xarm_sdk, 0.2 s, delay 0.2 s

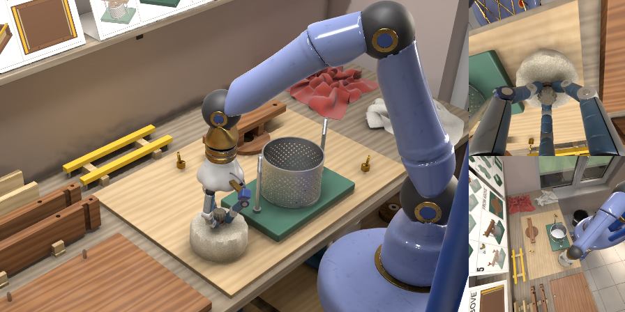R 406 194 86, -1 0 -100, 75 66 -1, 17, tips 0 -16 146, 15 9 146, -15 8 146. Base. Camera -342 1075 1020, 52 -64 -56, -76 -65 3
arm.set_servo_cartesian([405.9, 194.1, 86.1, -179.7, -0.1, 131.4])
arm.set_gripper_position(104)
arm.move_thumb(0.0, -16.2, 145.7)
arm.move_index(14.9, 8.7, 145.6)
arm.move_middle(-14.6, 8.1, 145.7)
base.move(0.0, 0.0, 0.0)

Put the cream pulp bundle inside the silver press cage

arm.set_servo_cartesian([405.7, 192.7, 131.7, -179.7, -0.1, 129.4])
arm.set_gripper_position(15)
arm.move_thumb(0.0, -4.4, 140.1)
arm.move_index(-0.9, -0.7, 137.1)
arm.move_middle(0.5, -1.1, 137.2)
base.move(0.1, 0.1, 0.0)
